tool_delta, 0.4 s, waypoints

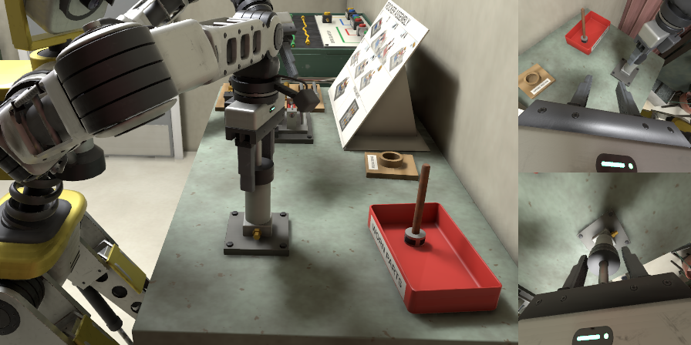R -3 351 699, 1 100 0, -40 0 -92, 60. L 35 253 896, 30 64 -71, -92 0 -39, 44. Base. Camera 466, 0 45 89, 100 0 0

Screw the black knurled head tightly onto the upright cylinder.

R500500500500500443460 L500500500 B500500500
